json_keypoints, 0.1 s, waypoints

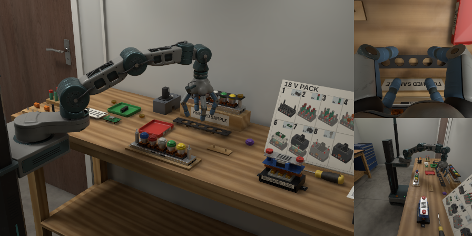R 596 -438 88, -1 0 -100, 71 70 0, 87, tips 0 -53 158, 53 0 158, 0 53 158, -53 0 158. Base. Camera -1007 -1400 875, 76 51 -40, 56 -83 0
{"arm": {"points": [596.5, -438.6, 208.5, 557.5, -475.9, 88.6, 633.9, -400.6, 88.3], "thumb": [0.0, -53.3, 157.6], "index": [53.1, 0.0, 157.6], "middle": [0.0, 53.0, 157.9], "ring": [-53.0, 0.0, 157.6]}, "base": [0.0, 0.0, 0.000]}

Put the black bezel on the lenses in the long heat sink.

{"arm": {"points": [614.2, -437.2, 185.0, 576.0, -475.0, 65.0, 652.6, -399.7, 65.0], "thumb": [0.0, -53.6, 157.7], "index": [53.4, 0.0, 157.6], "middle": [0.0, 53.2, 157.9], "ring": [-53.3, 0.0, 157.6]}}
